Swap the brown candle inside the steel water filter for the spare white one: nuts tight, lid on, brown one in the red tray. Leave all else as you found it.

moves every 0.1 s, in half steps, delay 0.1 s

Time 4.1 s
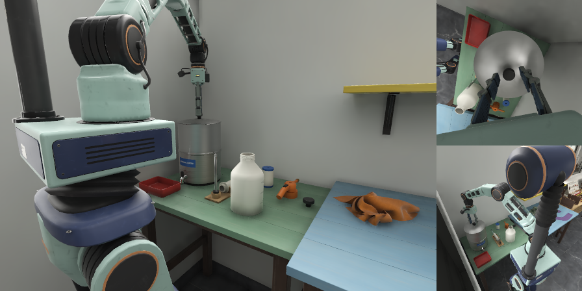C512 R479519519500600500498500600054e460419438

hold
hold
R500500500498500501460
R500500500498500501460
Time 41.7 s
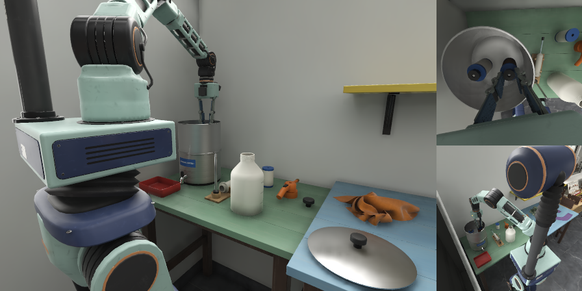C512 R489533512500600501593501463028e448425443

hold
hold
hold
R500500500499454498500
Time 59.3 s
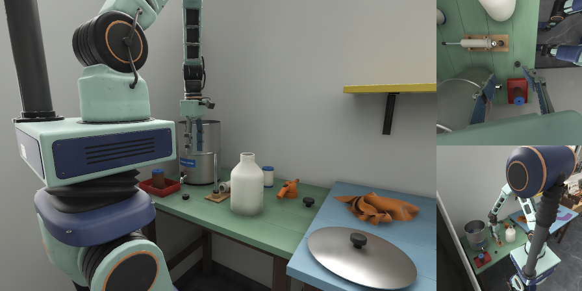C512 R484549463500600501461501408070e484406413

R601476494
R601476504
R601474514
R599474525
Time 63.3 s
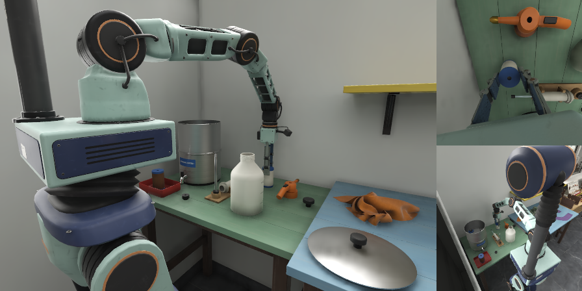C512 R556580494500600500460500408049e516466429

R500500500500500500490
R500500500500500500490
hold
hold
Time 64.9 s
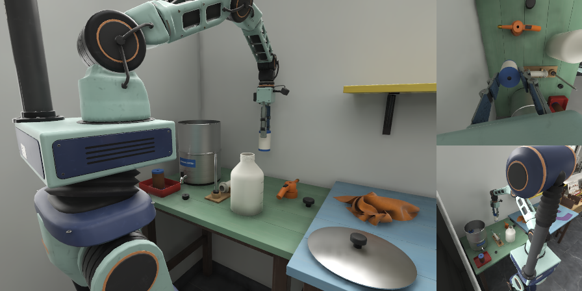C512 R549534496500600500460500408049e509435423

R440418513
R431422517
R425432519
R419440521e466464497
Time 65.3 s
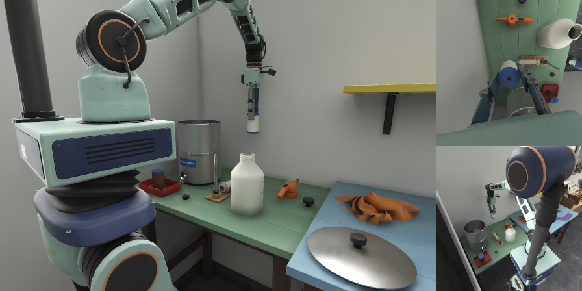C512 R534517500500600500460500408049e500424422

R415448521
R411452524
R407458524
R404464524
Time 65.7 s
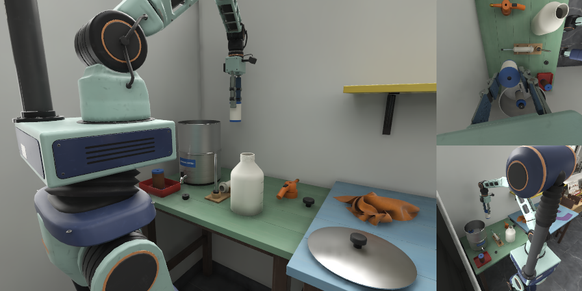C512 R515506505500600500460500408049e492417422

R404474524
R406488523
R413516523
R430542518
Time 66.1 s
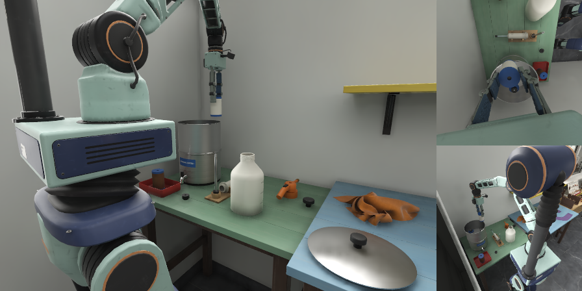C512 R494504510501600500460500408049e484415425

R459554512
R483550504
R496528501
hold
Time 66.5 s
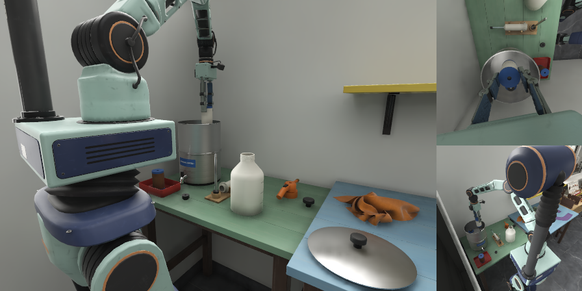C512 R488514512500600500460500408049e483418429

R502498499
hold
hold
hold
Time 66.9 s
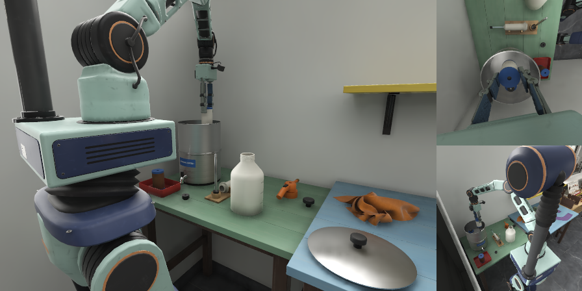C512 R489514512500600500460500408049e483417428

R498502501
R498506501
R500508500
R499508498
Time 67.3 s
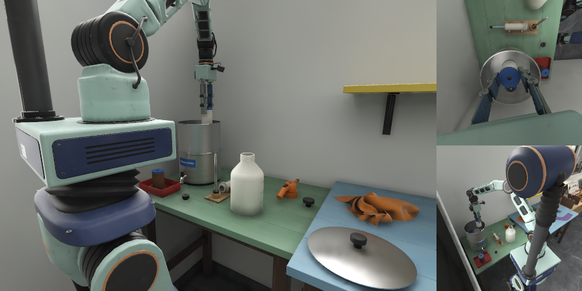C512 R488516512500600500460500408049e483418429

R499508498
R500506500
R500506500
R500506500
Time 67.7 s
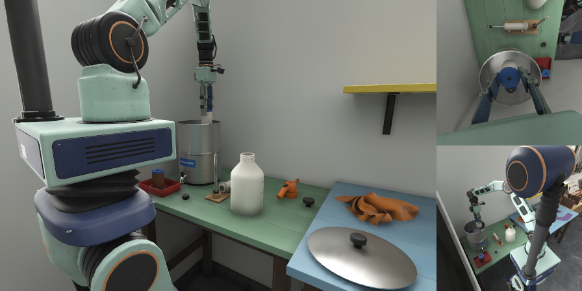C512 R488517512500600500460500408049e483418429

R500506500
hold
hold
hold
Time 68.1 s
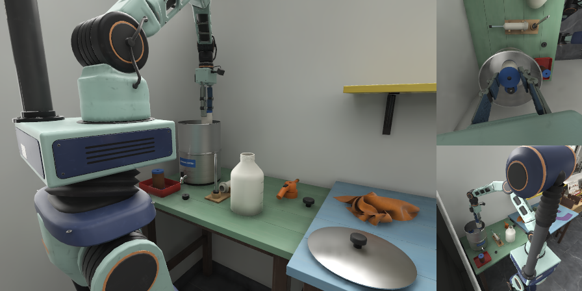C512 R488518512500600500460500408049e483419429

R500524500
R500552500
R500568500
R500564500
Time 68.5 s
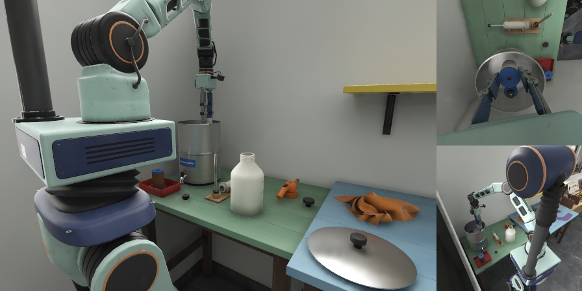C512 R488528512500600500460500408049e484422432

R500560500
R500550500
R500536500
R500524500
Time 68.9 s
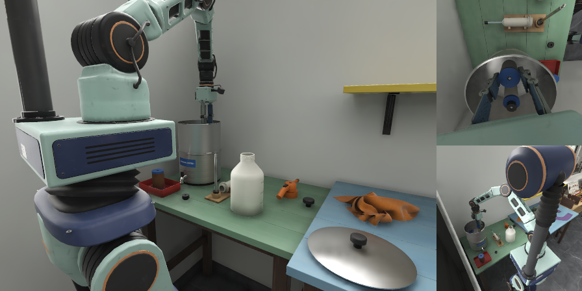C512 R488539512500600500460500408049e486427435

R500514500
R500506500500500500517
hold
R500500500
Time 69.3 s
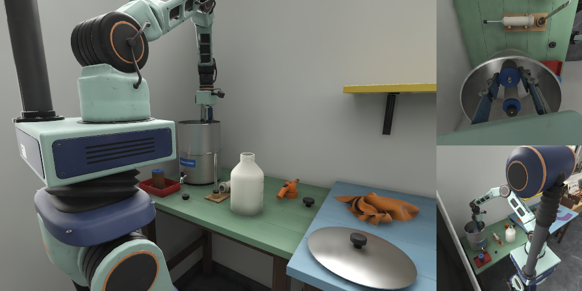C512 R488541512500600500460500408057e486428436

hold
hold
hold
R499466498500488500500
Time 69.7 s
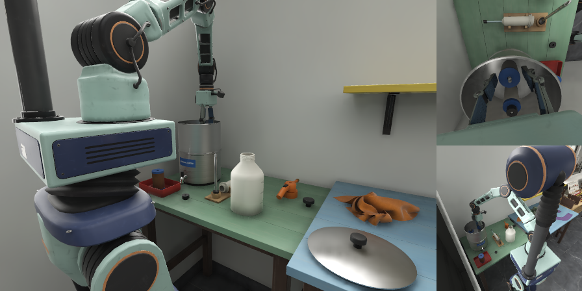C512 R488541512500600500460500408066e486428436

R499430498500476500500
R498406494502472499500
R494402485500472500482
R487414460498474501500
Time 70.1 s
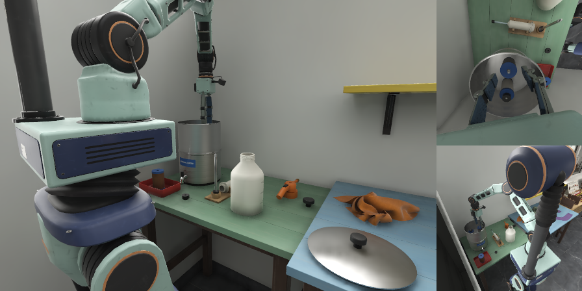C512 R488523510500600501479501402065e485419429

R476436436498474501500
R468458417500472500500
R465484409500474500500
R464506405497474500500
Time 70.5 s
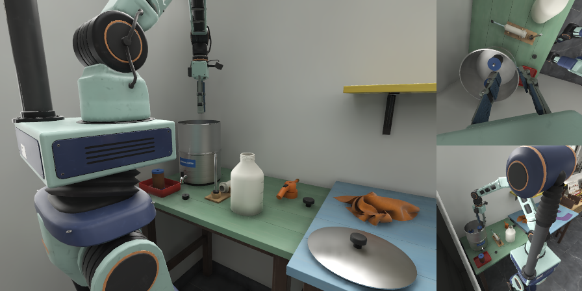C512 R481513494500600501499501400048e482405413

R464520405497474500500
R466534411498474501500e490472451
R469548414498472501500
R473564428498472501500
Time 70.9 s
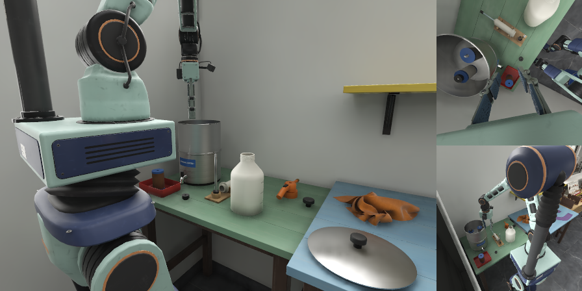C512 R474520474501600501520501402048e478398402

R476578439498474501500
R482590454498474501500
R487596465498472501500
R491600477500472500500
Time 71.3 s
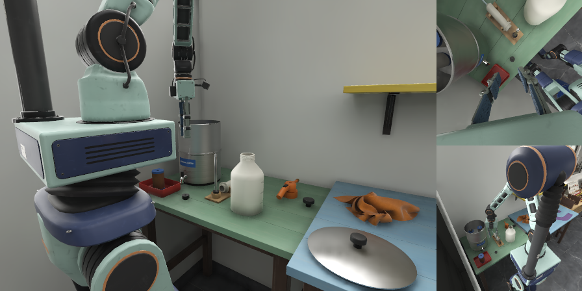C512 R469539463500600500540500408048e482402407

R495602486500474500500
R498602494500474500500
R499602498502474499500
R498602501502474499500
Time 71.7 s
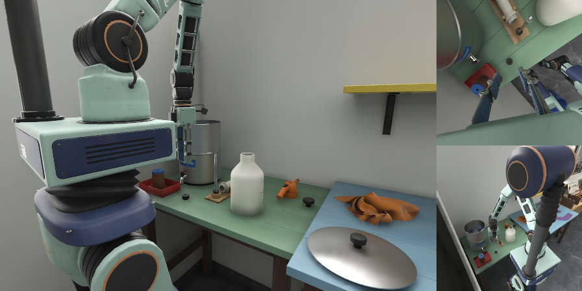C512 R469562460499600500558500418048e485414423

R498600501502474499500
R501586502502474499500
R501570502502474499500
R501538502
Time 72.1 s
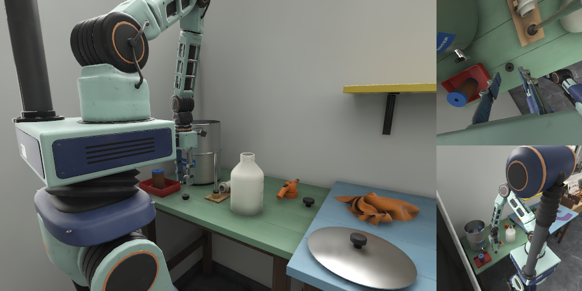C512 R468582460499600500573501432048e482428438

R502512499499496498500
hold
R501498502
hold
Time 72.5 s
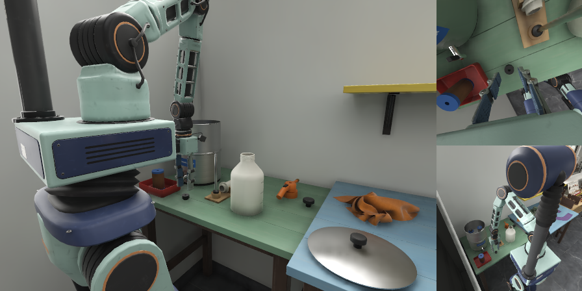C512 R468583460500600500574500433048e481429439

R500502500
R500522500
R499542498
R499548498
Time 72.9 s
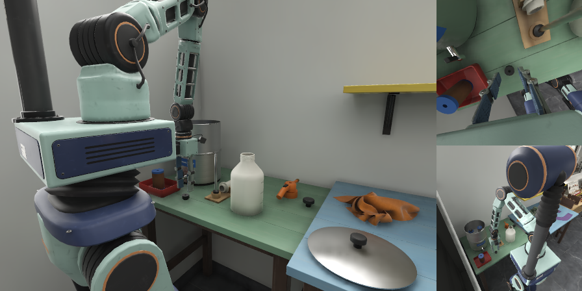C512 R468588460500600499574500433048e479432442

R500540500503500500500
R500526500
R500512500
R500504500
